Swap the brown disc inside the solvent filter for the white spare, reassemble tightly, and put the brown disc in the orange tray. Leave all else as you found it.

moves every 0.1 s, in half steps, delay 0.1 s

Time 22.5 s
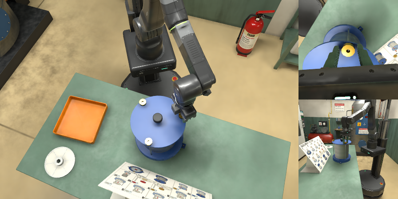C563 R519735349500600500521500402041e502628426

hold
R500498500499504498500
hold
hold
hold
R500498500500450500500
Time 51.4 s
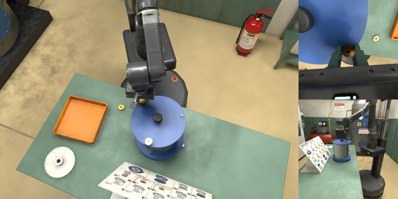C563 R478736365500600500401500513039e487621439

hold
R498498501500508500500
R498498501500550500500
R500500503500594500500
R501500502500614500500
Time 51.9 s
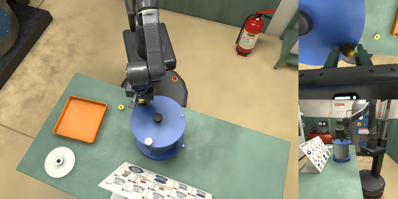C563 R478735365500600500407500537041e486621440

R501500502501618502500
R500498500501618502500
R498498501500618500500
R500500503500618500500
R501500502500618500500
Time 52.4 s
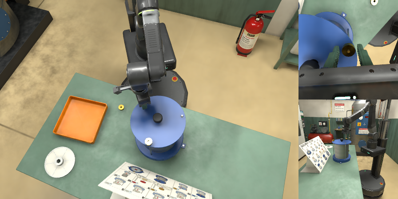C563 R478735366500600500492500600041e486622439

R501500502500618500500
R501498502500618500500
R500498503500618500500
R500498500500618500500
R500500500500618500500
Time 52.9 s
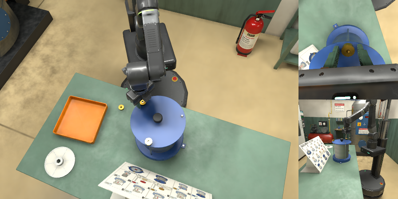C563 R478735366500600500586500552041e486621439

R501500502500618500500
R500500503500618500500
R498498501500618500500
R500498500500618500500
R501500502500618500500
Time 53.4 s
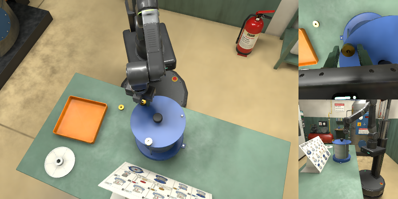C563 R478735365500600500584500446041e486621439

R501500502500618500500
R500500503500620500475
R498498501500620500500
R500498500500610500500
R501500502500568500500
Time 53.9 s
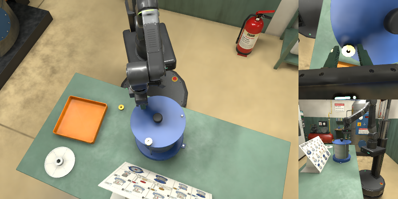C563 R478735365500600500489500401041e486621439

R501500502500524500500
hold
hold
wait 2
R500500503500450500500
R501498502500402500500
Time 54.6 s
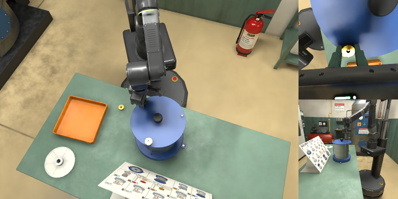C563 R478735366500600500473500404028e486621439

R501498502500384500500
R501498502500382500500
R498498501500382500500
R498498501500382500500
R500498500500382500500
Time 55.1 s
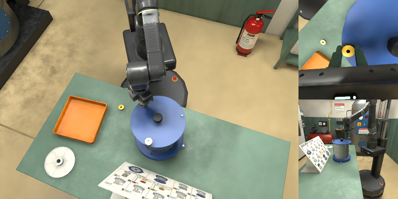C563 R478735366500600500573500432027e486621439

R500498500500380500500
R500498500500380500500
R500500500500382500500
R500500500500382500500
R500500500500382500500
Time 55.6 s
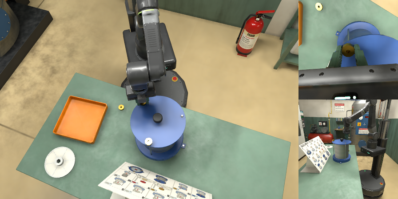C563 R478735366500600500593500536027e487621439

R501500502500382500500
R501500502500382500500
R501500502500382500500
R501500502500382500500
R501498502500382500500
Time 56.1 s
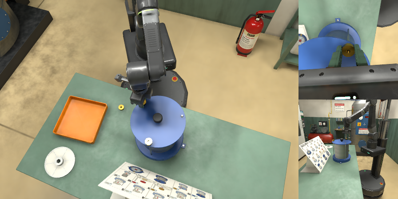C563 R478735366500600500509500600027e486621440

R501498502500382500500
R501498502500382500500
R501498502500380500500
R501498502500380500500
R501498502500390500514
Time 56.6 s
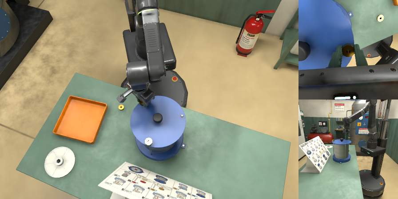C563 R478735365500600500415500552027e486621440

R500500503500432500500
R500500503500476500500
hold
R501498502500508500500
R501498502500550500500
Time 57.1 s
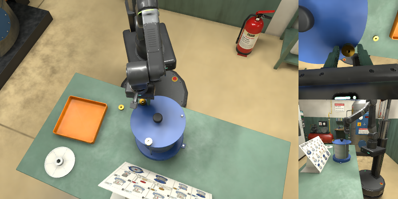C563 R478735366500600500401500514041e486621440

R500498500500594500500
R500500500500614500500
R498500501501618502500
R500500503501618502500
R501498502500618500500
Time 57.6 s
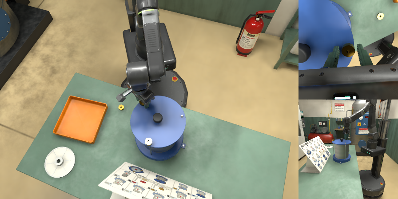C563 R478735366500600500450500587041e487621439

R501498502500618500500
R501498502500618500500
R500500500500618500500
R498500501500618500500
R500500503500618500500
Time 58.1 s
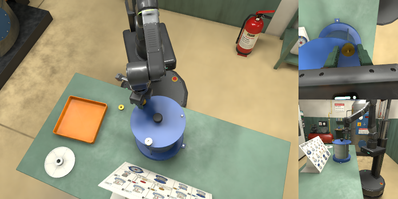C563 R478735365500600500555500583041e486621439

R501498502500618500500
R501498502500618500500
R501500502500618500500
R501500502500618500500
R500500500500618500500
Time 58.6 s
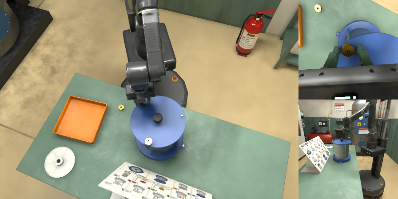C563 R478735366500600500599500487041e486621440

R498500501500618500500
R498498501500618500500
R501498502500618500500
R501498502500618500475
R501500502500618500500
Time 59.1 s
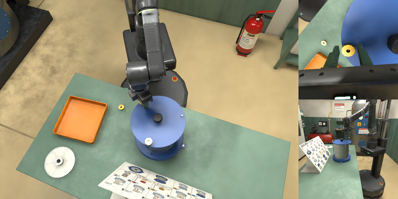C563 R478735365500600500533500405041e486621440

R498500501500610500500
R498500501500570500500
R501498502500526500500
R501498502
hold
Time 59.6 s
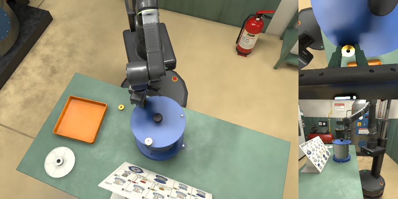C563 R478735366500600500469500405027e486621440

hold
hold
R501498502500450500500
R501498502500400500500
R501498502500382500500
R501498502500382500500
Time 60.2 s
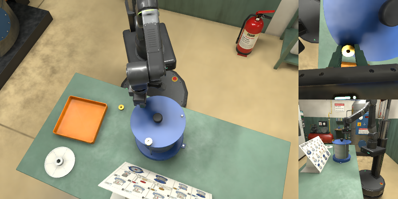C563 R478735366500600500516500401027e486621440

R501498502500382500500
R501498502500382500500
R501498502500382500500
R501498502500382500500
R501498502500382500500
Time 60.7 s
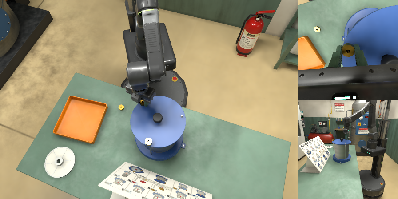C563 R478735365500600500596500470027e487621440

R501498502502382499500
R500498503502382499500
R500498503500382500500
R500498503500382500500
R501498502502382499500
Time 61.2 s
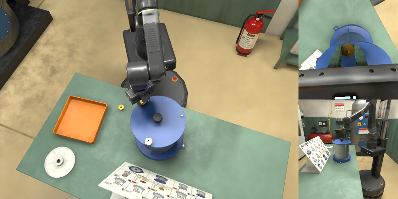C563 R478735365500600500569500572027e487621440

R501498502500382500500
R500498503500380500500
R500498503502380499500
R500498503500382500500
R500498503500382500500
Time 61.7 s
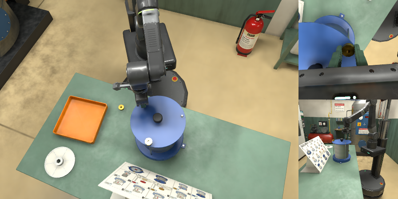C563 R478735366500600500465500594027e486621440

R501498502500382500500
R500498500500382500500
R500498500500390500514
R500498500500432500500
R500498500500476500500
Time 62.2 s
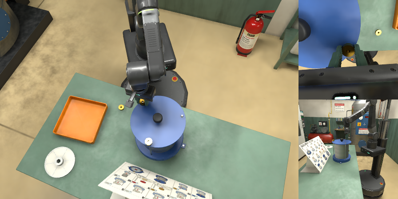C563 R478735366500600500402500517027e486621440

R500498500500496500500
hold
R500500503
R500500503500508500500
R500500503500550500500
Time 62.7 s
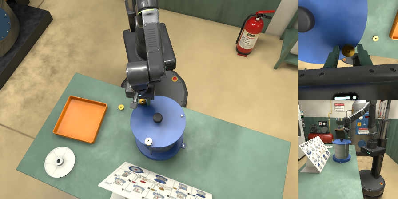C563 R478735366500600500401500514041e486621440

R501498502500594500500
R501498502500614500500
R501500502500618500500
R498500501500618500500
R498500501500618500500
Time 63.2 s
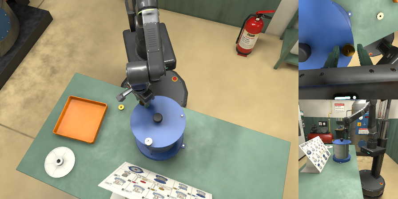C563 R478735366500600500450500587041e486621440

R501498502501618502500
R501498502501618502500
R501500502500618500500
R500500500500618500500
R500498500500618500500
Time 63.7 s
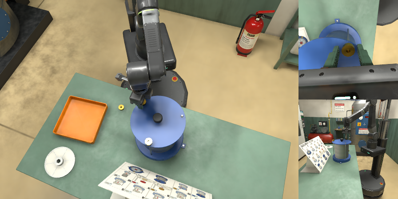C563 R478735366500600500555500583041e486621439

R501500502500618500500
R500500503500618500500
R500498503500618500500
R501498502500618500500
R501500502500618500500
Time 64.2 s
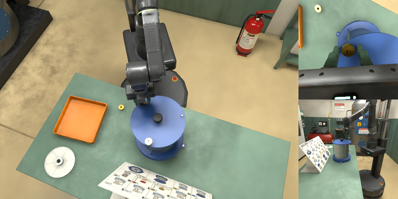C563 R478735366500600500599500487041e486621440

R500500500500618500500
R498500501500618500500
R500498503500618500500
R501498502500618500500
R501498502500618500500
